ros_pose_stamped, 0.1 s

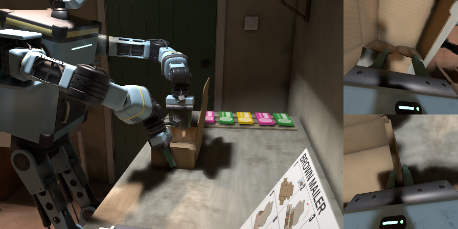R 508 -135 22, 43 -5 -90, 3 -100 6, 14. L 492 100 87, 2 2 -100, -100 -4 -2, 63. Base. Camera 741 -1236 556, -20 93 -30, 98 21 0
right_pose: {position: {x: 0.5075, y: -0.1350, z: 0.0223}, orientation: {x: 0.974, y: 0.020, z: 0.222, w: 0.028}}
right_gripper: {position: 0.0136}
left_pose: {position: {x: 0.4917, y: 0.0995, z: 0.0866}, orientation: {x: -0.720, y: 0.694, z: 0.000, w: 0.012}}
left_gripper: {position: 0.0632}
base: {forward: 0.0000, left: 0.0000, turn_left: 0.000}

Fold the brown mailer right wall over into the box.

right_pose: {position: {x: 0.5086, y: -0.1399, z: 0.0039}, orientation: {x: 0.974, y: 0.021, z: 0.224, w: 0.035}}
right_gripper: {position: 0.0121}
left_pose: {position: {x: 0.4888, y: 0.1012, z: 0.0724}, orientation: {x: -0.717, y: 0.697, z: 0.003, w: 0.016}}
left_gripper: {position: 0.0645}
base: {forward: 0.0000, left: 0.0001, turn_left: 0.001}
